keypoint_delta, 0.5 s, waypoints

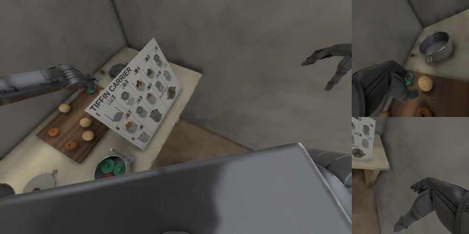R 411 279 283, 0 100 0, -17 0 98, 81, tips 13 -11 103, 18 89 104, 3 90 105, -11 90 102, -24 88 86. L -404 514 423, 0 100 1, 44 1 -90, 11, tips 13 -22 104, 13 -56 105, 5 -36 62, -8 -34 55, -18 -33 50. Base. Camera 615, 0 89 46, 100 0 0

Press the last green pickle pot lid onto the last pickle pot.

R500500500500500500500500500 L421534560505499498491500500t500501500i499499500m500500501r500501500l500500501 B500500500
